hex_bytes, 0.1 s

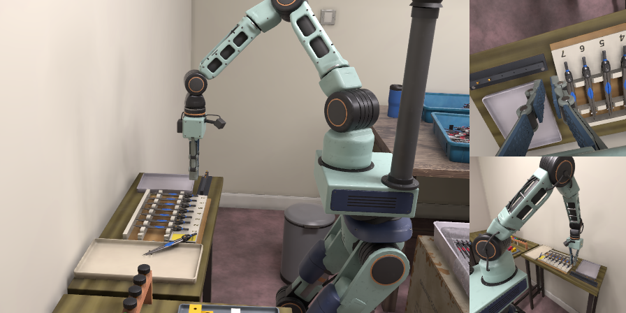R -105 586 1524, 0 100 0, -5 0 -100, 13. Base. Camera 1471, 1 33 94, 100 -4 0

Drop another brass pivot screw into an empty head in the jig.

83B6AF812800800800E7D800800800
